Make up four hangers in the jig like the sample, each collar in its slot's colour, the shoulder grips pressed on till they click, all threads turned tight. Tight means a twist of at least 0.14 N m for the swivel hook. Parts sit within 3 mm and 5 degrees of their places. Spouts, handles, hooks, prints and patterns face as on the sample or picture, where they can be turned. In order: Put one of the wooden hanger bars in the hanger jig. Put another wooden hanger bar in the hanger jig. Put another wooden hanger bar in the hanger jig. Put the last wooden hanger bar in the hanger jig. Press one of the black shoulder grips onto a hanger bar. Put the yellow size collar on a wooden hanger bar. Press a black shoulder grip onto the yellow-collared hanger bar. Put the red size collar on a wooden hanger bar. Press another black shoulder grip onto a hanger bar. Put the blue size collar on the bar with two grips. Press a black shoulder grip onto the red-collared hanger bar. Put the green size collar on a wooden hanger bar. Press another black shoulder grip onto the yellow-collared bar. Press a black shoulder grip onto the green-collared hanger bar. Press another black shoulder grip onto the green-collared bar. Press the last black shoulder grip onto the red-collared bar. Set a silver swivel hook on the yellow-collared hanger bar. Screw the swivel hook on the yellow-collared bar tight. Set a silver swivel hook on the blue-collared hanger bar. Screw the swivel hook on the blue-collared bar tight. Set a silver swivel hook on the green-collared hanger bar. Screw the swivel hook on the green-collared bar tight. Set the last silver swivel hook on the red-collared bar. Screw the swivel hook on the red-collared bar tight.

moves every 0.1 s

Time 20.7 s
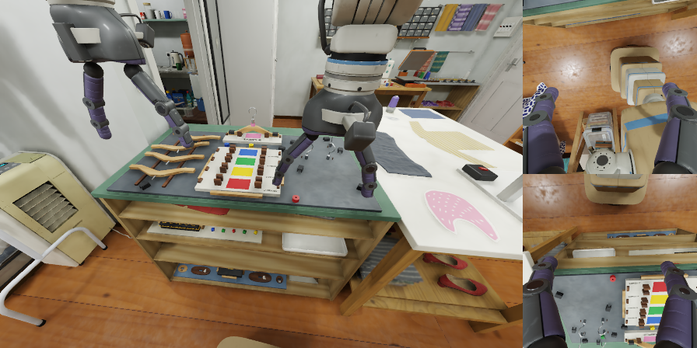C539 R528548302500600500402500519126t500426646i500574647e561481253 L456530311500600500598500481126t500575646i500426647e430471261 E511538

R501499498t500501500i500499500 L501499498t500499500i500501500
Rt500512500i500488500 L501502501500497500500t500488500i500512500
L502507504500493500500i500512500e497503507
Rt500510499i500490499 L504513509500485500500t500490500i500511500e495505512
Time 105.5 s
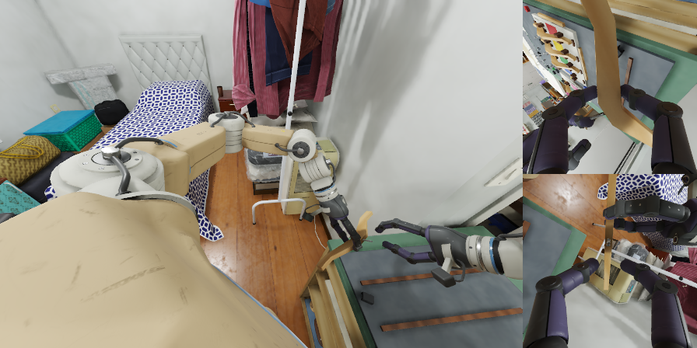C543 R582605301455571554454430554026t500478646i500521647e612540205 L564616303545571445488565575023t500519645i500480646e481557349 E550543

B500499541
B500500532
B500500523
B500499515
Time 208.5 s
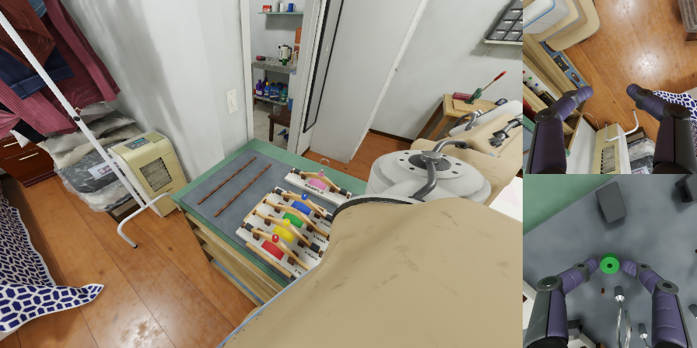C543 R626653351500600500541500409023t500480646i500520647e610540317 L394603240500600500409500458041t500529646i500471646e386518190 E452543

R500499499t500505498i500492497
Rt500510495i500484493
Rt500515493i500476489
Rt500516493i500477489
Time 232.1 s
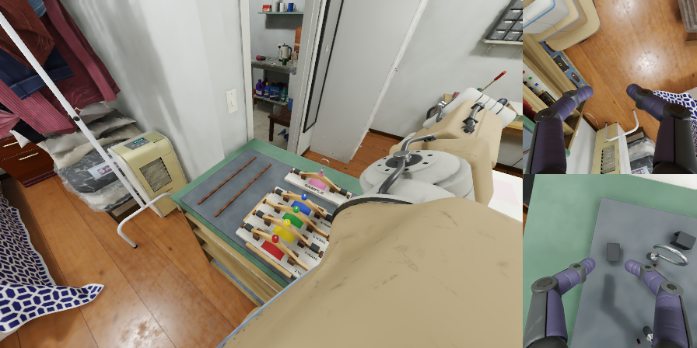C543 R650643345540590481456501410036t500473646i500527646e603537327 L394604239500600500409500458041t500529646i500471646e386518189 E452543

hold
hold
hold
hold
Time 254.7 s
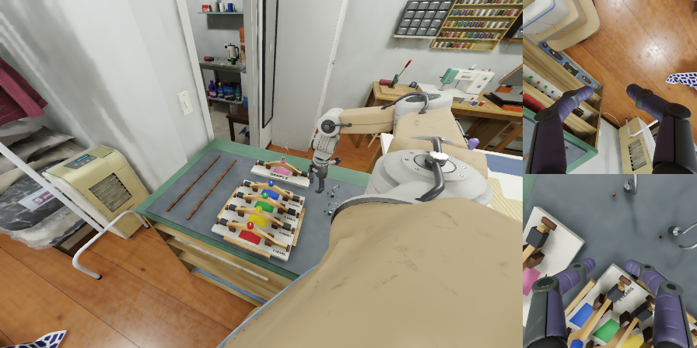C543 R560636376507599510524508403036t500474646i500526646e591541338 L394604239500600500409500458041t500529646i500471646e386518189 E452543

R516488492500496499500
R532486486501490498500
R546489481501484497500
R554493478501481496500
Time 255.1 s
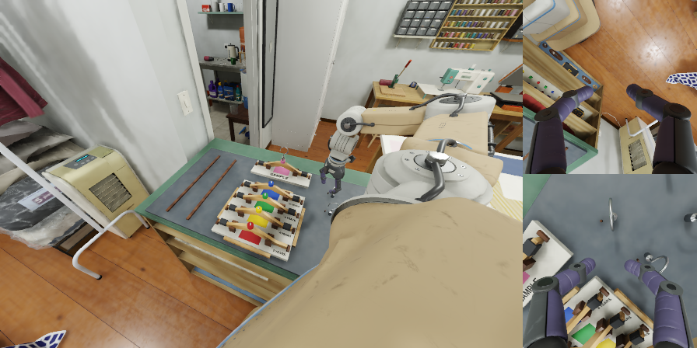C543 R575632371508599513540508409036t500474646i500526646e601539329 L394604239500600500409500458041t500529646i500471646e386518189 E452543

R555496477501481495500e532495461
R555499477501481495500
R555502478501480495500
R555505478500480495500
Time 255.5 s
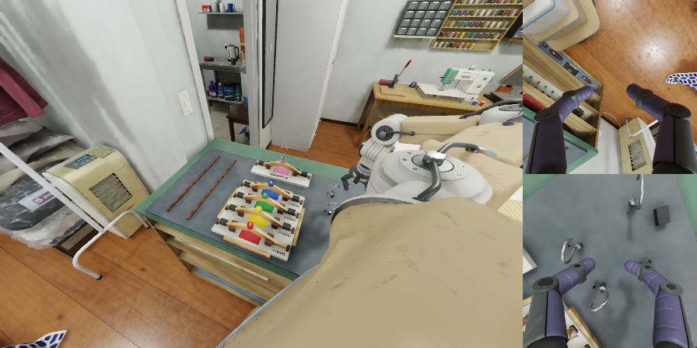C543 R598632362511598516564506423036t500474646i500526646e613536313 L394604240500600500409500458041t500529646i500471646e386518190 E452543

R554508478500481494500e514492467
R552514480501482494500e511497471
R547518483501483495500e507502481
R532518489500489497500e503505492
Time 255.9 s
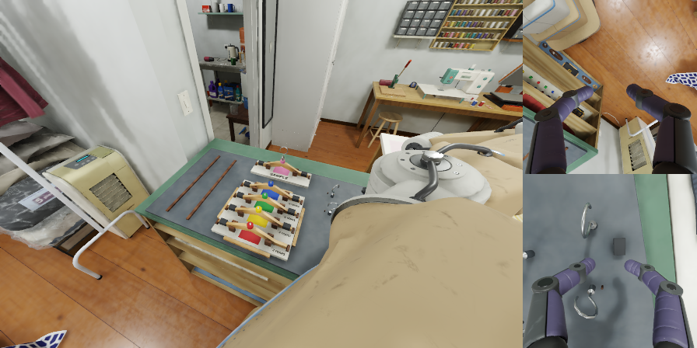C543 R618639355513597519581500441036t500474646i500526646e617534302 L394604240500600500409500458041t500529646i500471646e386518190 E452543

R516515495500494498500
R505508498
R501502499
hold
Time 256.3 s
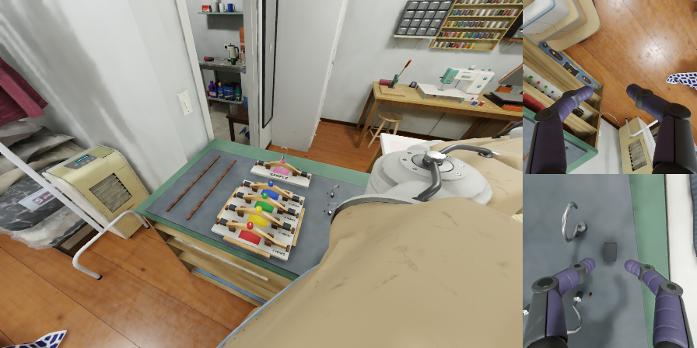C543 R621643355514597520583500444036t500474646i500526646e617536301 L394604240500600499409500458041t500529646i500471646e386519190 E452543

hold
R501504500
R502511501
R502518502
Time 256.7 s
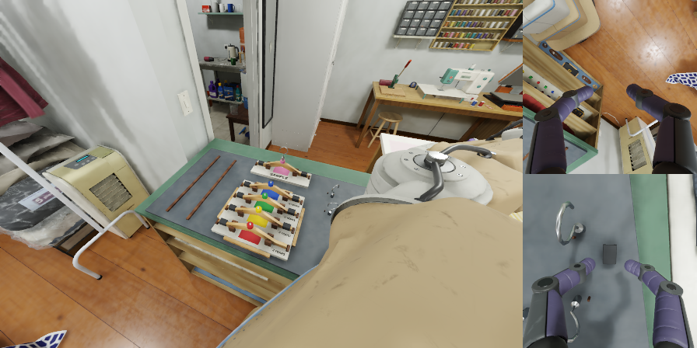C543 R621646355514597520583499444036t500474646i500526646e617538303 L394604240500600500409500458041t500529646i500471646e386519190 E452543

R503521503501499501500
R503517502
R502510501
R501504500
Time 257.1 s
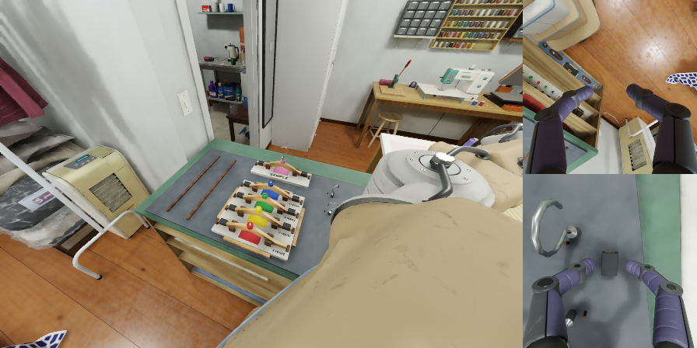C543 R622653357513597520583501445036t500474646i500526646e616542306 L394604240500600500409500458041t500529646i500471646e386519190 E452543

hold
hold
hold
R500499498t500512500i500488500
Re500503500
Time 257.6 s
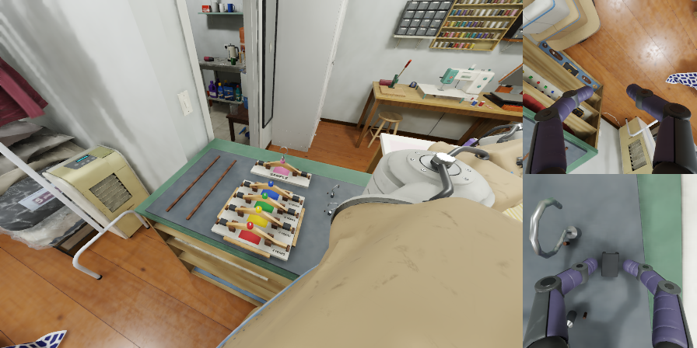C543 R622653357513597521583501445024t500480646i500521647e616542306 L394604240500600500409500458041t500529646i500471646e386519190 E452543

R500499499t500508500i500489500
Rt500509497i500488496
Rt500519491i500473486
R500499499t500527485i500463477
Rt500525487i500466480
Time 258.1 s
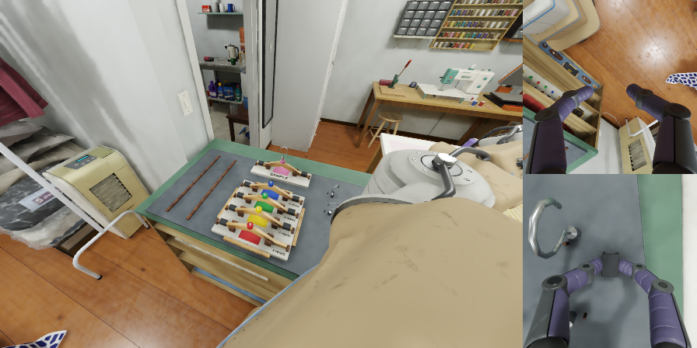C543 R622654357513597520583501444014t500485645i500516646e616543306 L394604240500600500409500458041t500529646i500471646e386519190 E452543

Rt500526486i500464479
Rt500526486i500463478
hold
R500497498
R500490498
R499481498501501501500
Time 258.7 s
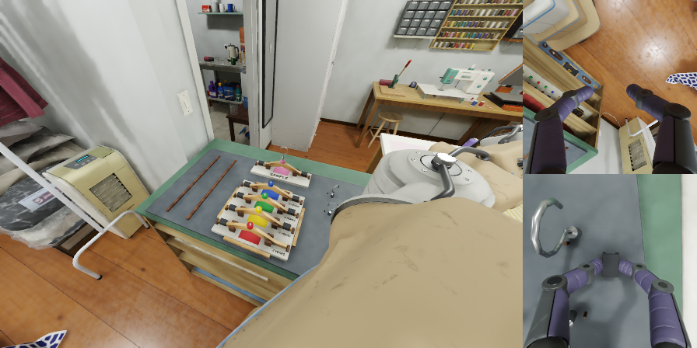C543 R622652357513597521583501445014t500485645i500516646e616542306 L394604240500600500409500458041t500529646i500471646e386519190 E452543

R493463497504506506500e508484477 Le500500500
R484449496506511511500e510479464
R469449494506517513500
R454458492504522515500
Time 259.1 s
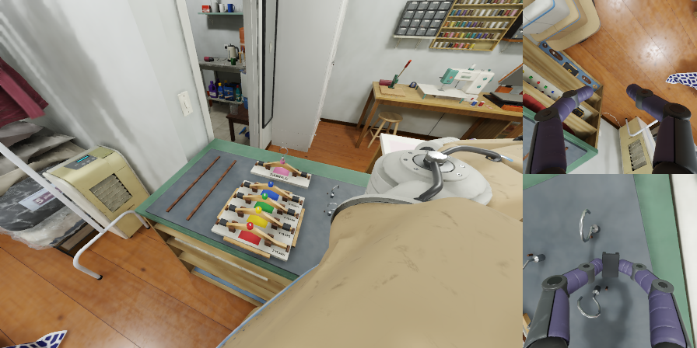C543 R615636356505596526573514434014t500485645i500516646e619535294 L393604240500600500409500458041t500529646i500471646e385519190 E452543

R443472491500524515500
R438482491496524513500
R434490489493523511500e495504524
R435495487491522509500e492508533
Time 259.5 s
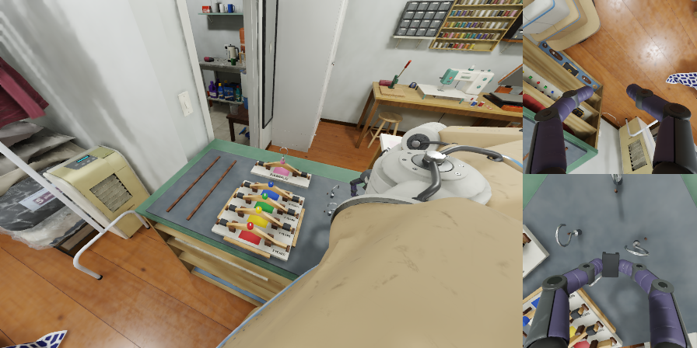C543 R590627353496597523544522413014t500485645i500516646e619534296 L394604240500600499409500458041t500529646i500471646e386519190 E452543

R434498484490521508500
R436500481489519506500
R437501479488518503500
R438503476487518501500
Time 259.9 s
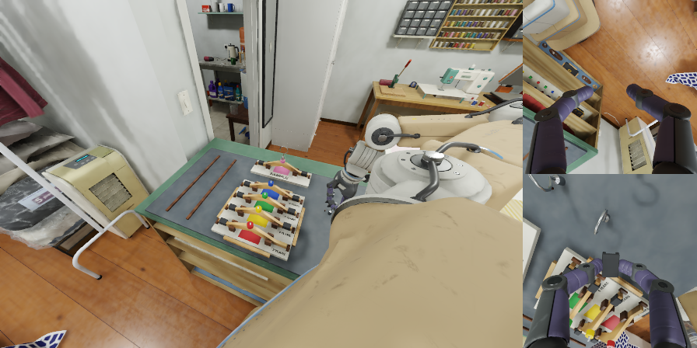C543 R564626345493599510516511402014t500485645i500516646e612535315 L394603240500600500409500458041t500529646i500471646e386518190 E452543

R438505473487519498500
R439507470487520496500
R443508467489520493500
R443510463490520490500e417518551
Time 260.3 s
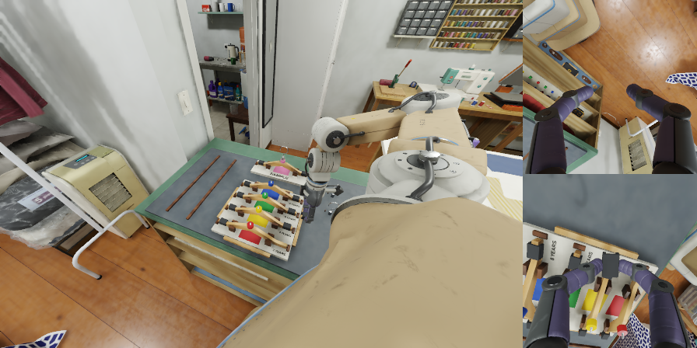C543 R539630333499600494490494401014t500485645i500516646e589542340 L394603240500600499409500458041t500529646i500471646e386518189 E452543

R446513462493520487500e401510542
R452514466498518485500e396501528
R466513475503513485500e409499513
R480510484505507489500e431499501
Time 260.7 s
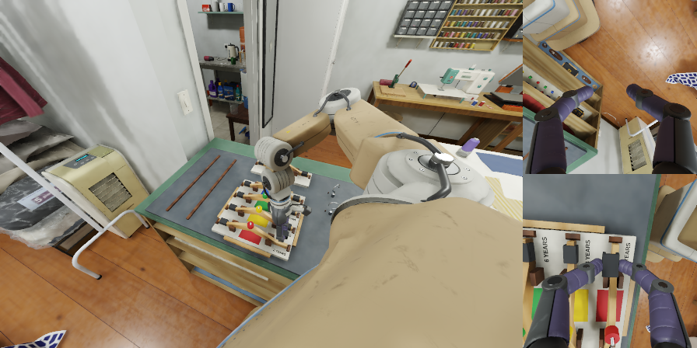C543 R521636320517598489465495407014t500485645i500516646e549544352 L394603239500600500409500458041t500529646i500471646e387518189 E452543

R492505493504502494500
R498501497
hold
hold
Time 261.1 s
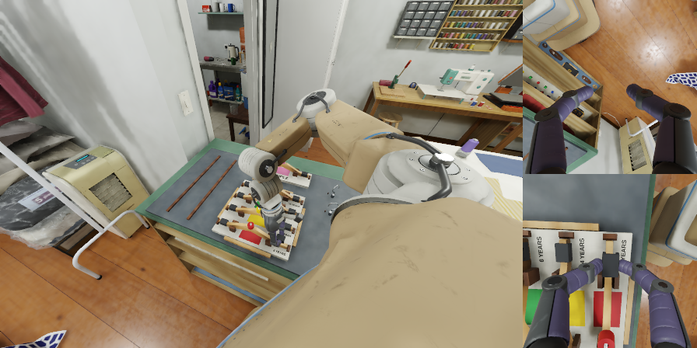C543 R519638319523597492463501407014t500485645i500516646e540545352 L394604239500600500409500458041t500529646i500471646e387518190 E452543

hold
hold
R500499500
hold
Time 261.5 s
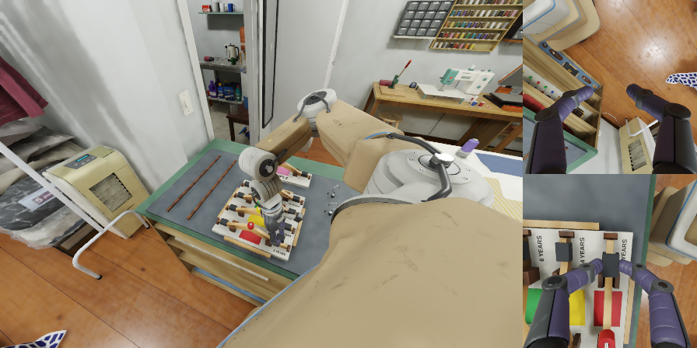C543 R519638319522597492463501407014t500485645i500516646e540545352 L394604239500600500409500458041t500529646i500471646e387518190 E452543

hold
R501499499
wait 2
R503503498
R506509498e502501501
R506514497500501501500e500503500
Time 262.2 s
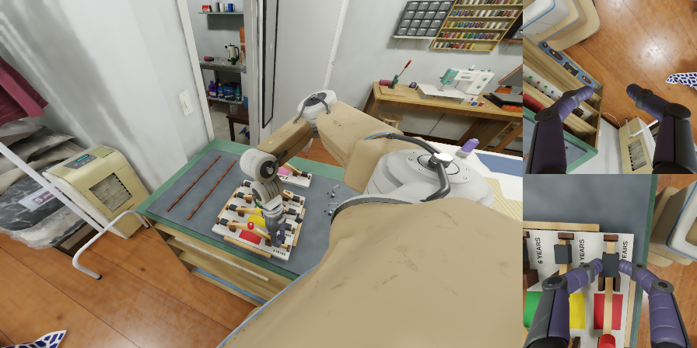C543 R520640319522597492463500407014t500485645i500516646e540545352 L394604239500600500409500458041t500529646i500471646e387518190 E452543

R505516497e498506499
R503513498e497505499
R501509499e497505499
hold
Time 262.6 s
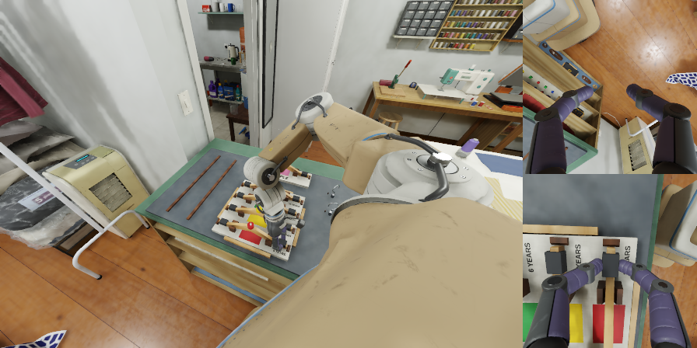C543 R521646318521597491462500407014t500485645i500516646e539547351 L394604239500600500409500458041t500529646i500471646e386518189 E452543

hold
hold
hold
R501502499t500529483i500459473
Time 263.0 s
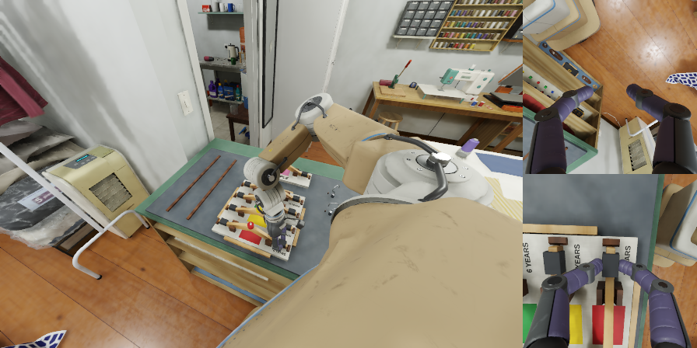C543 R521646318521597491462500407014t500485645i500516646e540548351 L394604239500600500409500458041t500529646i500471646e387518189 E452543

R501506499t500532482i500456470
R501508499t500532481i500455469
R501508499
R502510499500500500500
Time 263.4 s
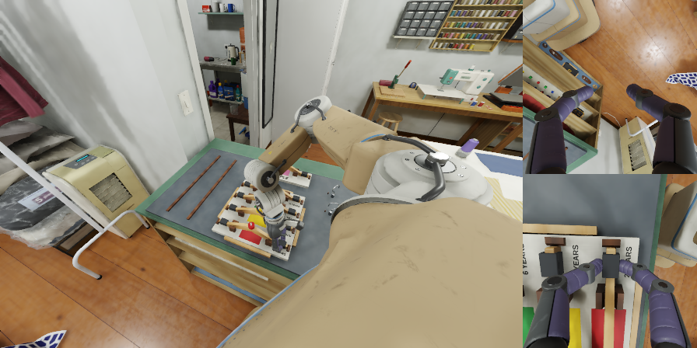C543 R521648319522597491462500407013t500486645i500516645e539549352 L394604240500600500409500458041t500529646i500471646e387518190 E452543

R502511498
R502511498
hold
R502510499
hold
Rt500525487i500465480
R502506499t500509497i500486496
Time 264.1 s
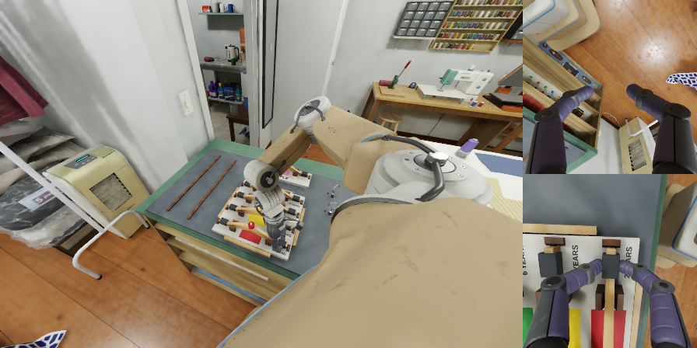C543 R521649319522597491462500407014t500486644i500516644e539549352 L394604240500600500409500458041t500529646i500471646e387518190 E452543

R501503499t500499500i500500501
R501499499t500497500i500502500
R501496499t500495500i500504500
R501496499t500491501i500508501
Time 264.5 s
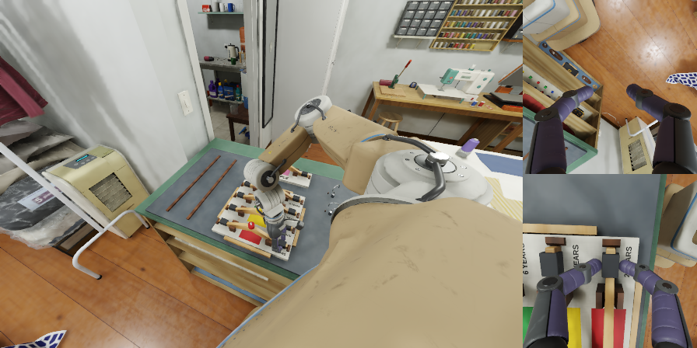C543 R521648318522597491462500407022t500481645i500520645e539549351 L394604240500600500409500458041t500529646i500471646e387518190 E452543

Rt500491501i500508501
Rt500495501i500505501
hold
R500498499t500504501i500496501
R499492500t500507498i500489497
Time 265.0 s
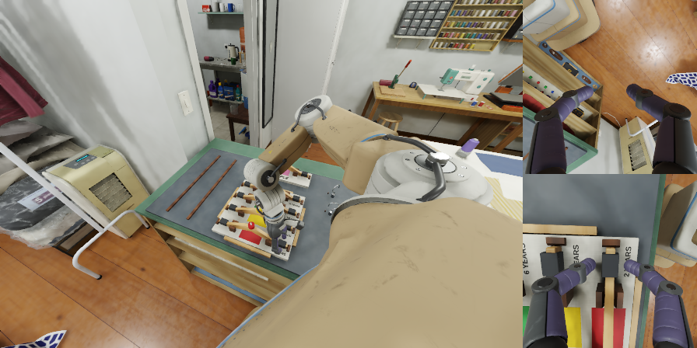C543 R521647318522597491462500407034t500475646i500525647e539549351 L394604239500600500409500458041t500529646i500471646e387518189 E452543

R500484502t500503500i500497500
R512473513501502502500t500510497i500486495
R527467526502504503500t500499501i500503501
R542470535503505504500i500504502
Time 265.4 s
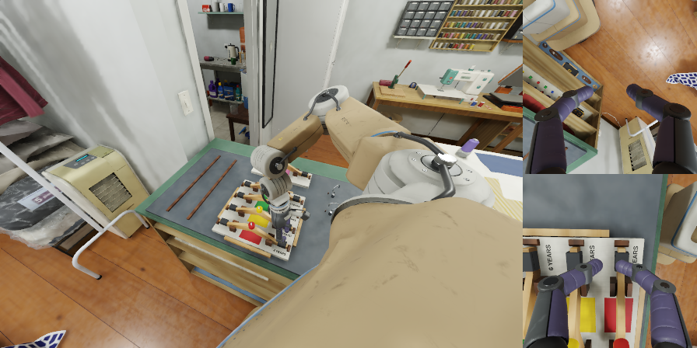C543 R526638324519598492460500409015t500483644i500515644e551542352 L394604239500600500409500458041t500529646i500471646e387518189 E452543

R551477538503506505500
R555484536503506505500
R556487534504507505500
R556490531504507505500
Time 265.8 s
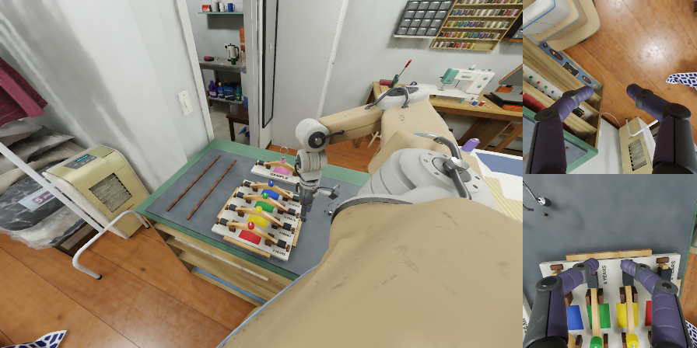C543 R546631339510599494451500413026t500478646i500521647e586540341 L394603239500600500409500458041t500529646i500471646e386518189 E452543

R558492529504507505500
R559495527504507505500e546499455
R556497525504507505500e532487463 Le501499502
R543501520503504503500e518484479
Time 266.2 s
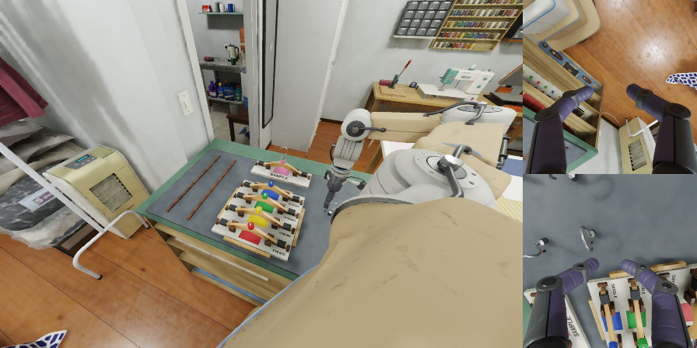C543 R569629351501600498443499418026t500478646i500521647e607540323 L394604240500600500409500458041t500529646i500471646e386518190 E452543

R526504513502502501500e507492492
R511503507
hold
R501499499501500500500
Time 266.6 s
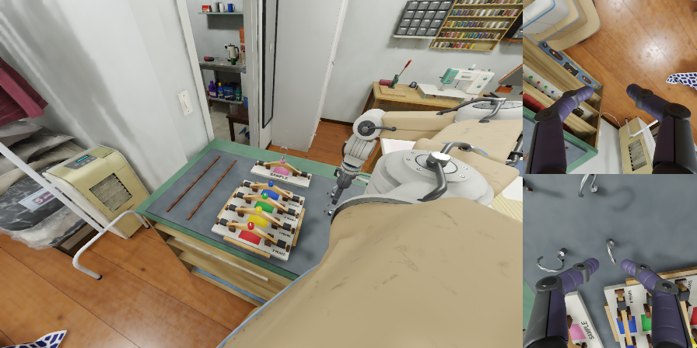C543 R576631355500600499441499419026t500478646i500521647e608538320 L394604240500600500409500458041t500529646i500471646e386518190 E452543

hold
hold
hold
hold
R499498498
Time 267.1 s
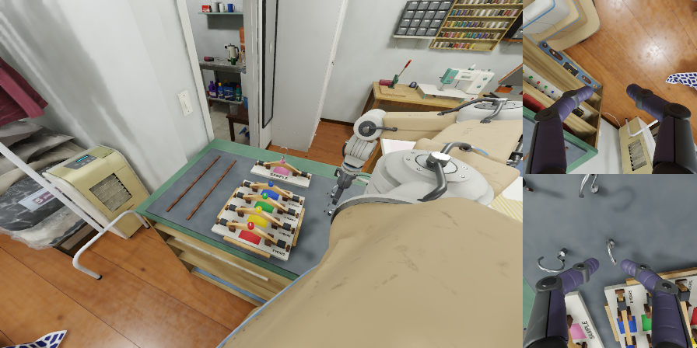C543 R576631355500600499441500419026t500478646i500521647e609538320 L394604240500600500409500458041t500529646i500471646e386518190 E452543

R499498498
R499498498
hold
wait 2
R500505498
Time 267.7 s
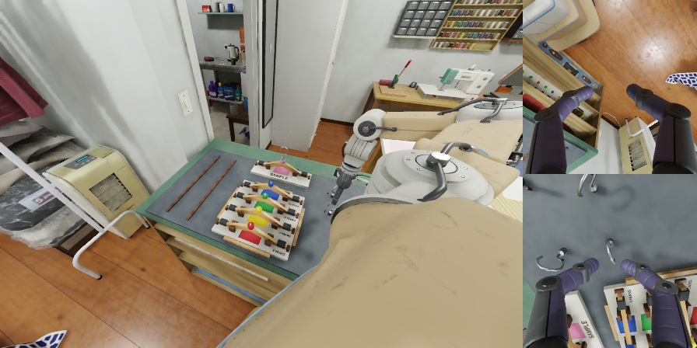C543 R576631355500600500441500419026t500478646i500521647e609538320 L394604240500600500409500458041t500529646i500471646e386518190 E452543

R500514497
R500526498501501500500
R500535498
R500538498
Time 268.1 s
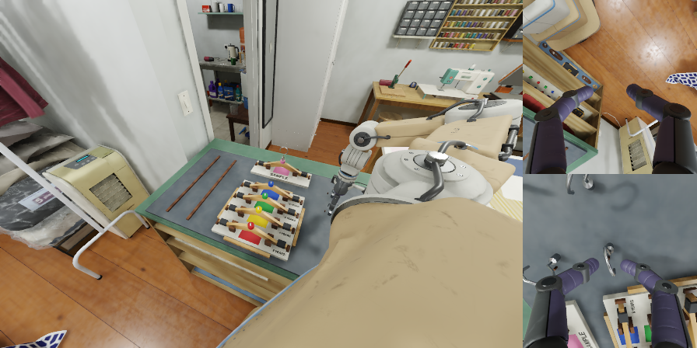C543 R576641354500600500441500420026t500478646i500521647e606539323 L394604240500600500409500458041t500529646i500471646e386518190 E452543

R501537498
R501525498
R500513498
R500504498
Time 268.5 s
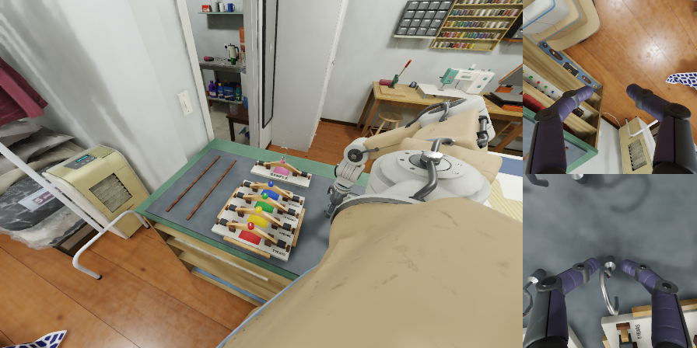C543 R576653354500600500441500420026t500478646i500521647e602541329 L394604239500600500409500458041t500529646i500471646e386518189 E452543

hold
hold
R500499499t500504500i500495500
R499500499
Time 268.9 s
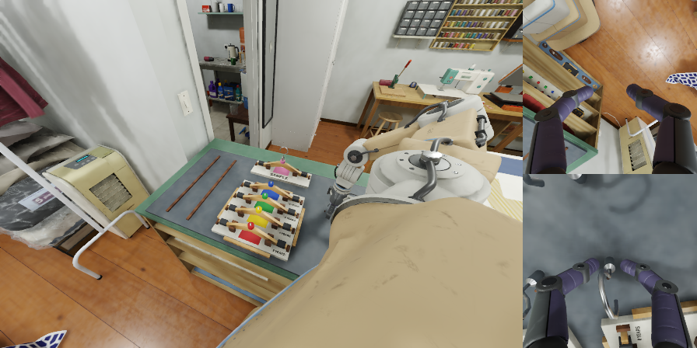C543 R576654354500600500441500420025t500479646i500520647e601541329 L394604240500600500409500458041t500529646i500471646e386518190 E452543

Rt500504500i500494500
Rt500504500i500494500
Rt500504500i500494500
Rt500504500i500495500
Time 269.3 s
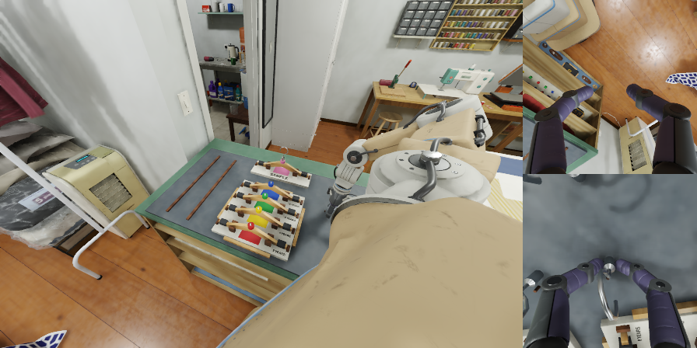C543 R576654354500600500441500420012t500485646i500513647e601541329 L394604240500600500409500458041t500529646i500471646e386518190 E452543

Rt500505500
Rt500503499i500494497
R500497499t500506497i500487494
R501491499t500510495i500482491
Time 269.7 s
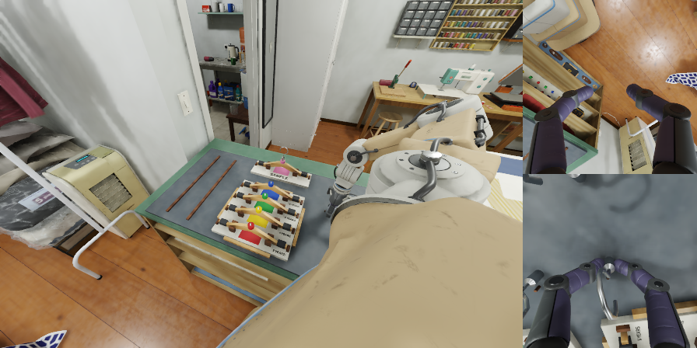C543 R576653354500600500441500420008t500486646i500511646e601541329 L394604240500600500409500458041t500529646i500471646e386518190 E452543

R498483499i500484493
R483472496500501500500
R465463494500502500500t500510496i500484493
R451462493500502500500
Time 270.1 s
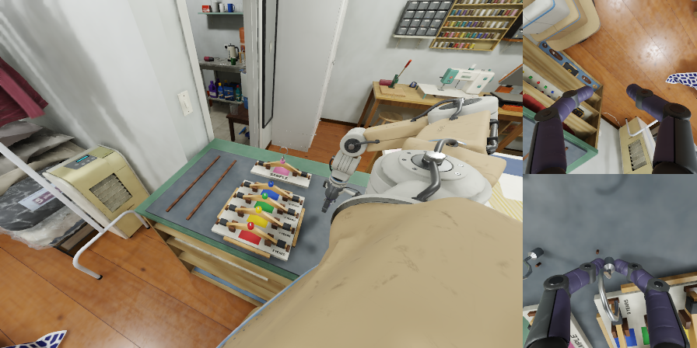C543 R567642353500600501439500421008t500487646i500511646e603540327 L394604240500600500409500458041t500529646i500471646e386518190 E452543

R444468493499503500500
R439472493499503500500
R438474492500503500500
R438476491500503500500
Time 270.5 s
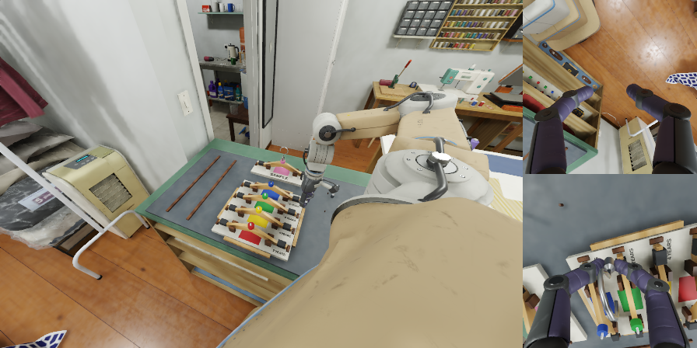C543 R542631350500600501436500423008t500487646i500511646e592541338 L394604240500600499409500458041t500529646i500471646e386518190 E452543

R438478491500504500500
R437480491499504500500e439491530 Le501500501
R438482491499503500500e436480523
R439483492500503500500e434474517
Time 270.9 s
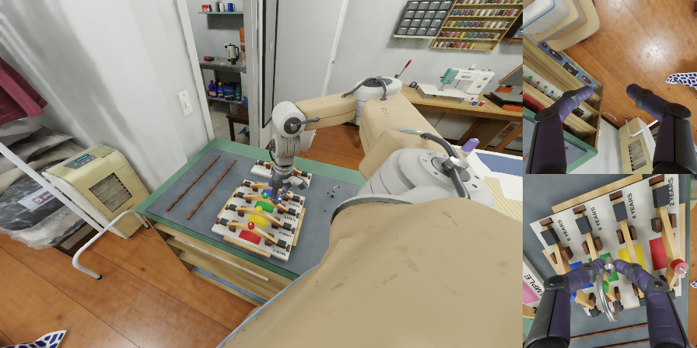C543 R516623347500600500432500426008t500487646i500511646e569537349 L394604239500600500409500458041t500529646i500471646e387518189 E452543

R443487492500503500500e438475510
R458494494e454483504
R474500496500501501500
R488502497
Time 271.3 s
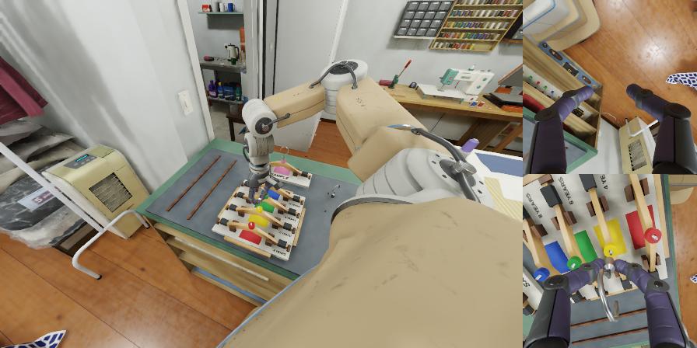C543 R501622346500600500430500428008t500487646i500511646e550530352 L394604239500600500409500458041t500529646i500471646e387518190 E452543

hold
hold
hold
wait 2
R501498499
